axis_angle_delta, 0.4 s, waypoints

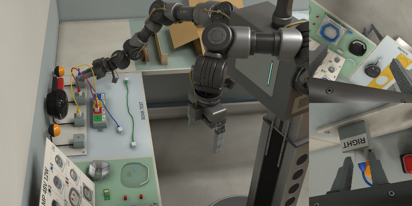R 501 -781 74, 74 -48 -47, 54 84 0, 28. L 541 274 537, 0 0 -100, 0 100 0, 110. Base. Camera 1126 1038 1397, -39 -68 -62, -87 48 1

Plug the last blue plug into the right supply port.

right position: -5.6 9.0 2.3; rotation: 0.12 0.35 0.93 20.7
left position: -0.1 0.0 0.0; rotation: -0.45 -0.89 -0.04 0.1
base: 0.0 0.0 0.0
